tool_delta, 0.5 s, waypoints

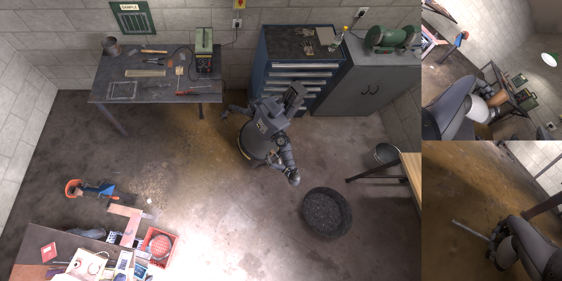R 141 2266 1329, 0 100 0, -89 0 -45, 0, tips 17 37 106, 19 54 109, 6 44 68, -10 42 60, -21 40 55. L 417 1357 509, -21 0 98, 98 0 21, 21, tips 16 -28 124, 21 -65 125, 5 -65 125, -13 -65 121, -27 -61 109. Base. Camera 2280, -1 91 41, 100 1 0

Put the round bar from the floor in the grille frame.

R500499447500500499500t501510495i502489493m500500497r500501498l500501497 L501500500500500500486t504463484i499521492m499511496r500504499l500499500 B500500500
